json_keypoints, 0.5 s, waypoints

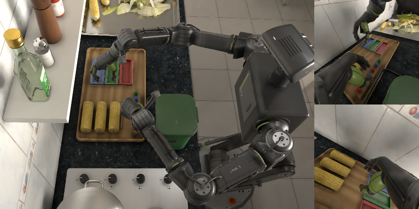R 676 -134 140, -3 21 -98, 100 4 -3, 51, tips 15 14 124, 24 80 125, 6 80 125, -10 40 66, -22 39 60. L 529 -2 132, -29 -42 -86, -83 56 1, 26, tips 15 -26 124, 23 -68 125, 6 -67 125, -10 -40 66, -21 -39 60. Base. Camera 520 642 1227, -6 -51 -86, -100 -1 7
{"right": {"points": [680.2, -158.7, 257.7, 640.5, -135.1, 141.4, 711.5, -132.6, 139.4], "thumb": [15.0, 13.8, 124.3], "index": [23.7, 79.8, 125.4], "middle": [6.3, 79.9, 125.4], "ring": [-9.7, 40.4, 66.4], "little": [-21.6, 39.1, 59.9]}, "left": {"points": [563.4, 48.6, 235.3, 509.6, 10.6, 132.4, 547.7, -14.8, 132.1], "thumb": [14.6, -26.5, 124.5], "index": [23.3, -67.7, 125.0], "middle": [5.8, -67.0, 125.2], "ring": [-9.7, -39.9, 66.2], "little": [-21.2, -39.1, 59.9]}, "base": [0.0, 0.0, 0.000]}

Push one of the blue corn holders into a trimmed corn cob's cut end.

{"right": {"points": [680.2, -158.6, 257.7, 640.3, -135.0, 141.4, 711.8, -132.4, 139.4], "thumb": [15.1, 12.8, 124.4], "index": [23.8, 79.9, 125.4], "middle": [6.3, 80.1, 125.4], "ring": [-9.7, 40.4, 66.8], "little": [-21.5, 39.1, 60.0]}, "left": {"points": [570.9, 37.8, 185.1, 519.4, -2.6, 82.5, 552.7, -24.9, 82.4], "thumb": [14.6, -32.5, 124.5], "index": [23.3, -63.7, 125.0], "middle": [5.8, -62.0, 125.2], "little": [-21.0, -39.1, 60.1]}, "base": [0.0, 0.1, 0.000]}
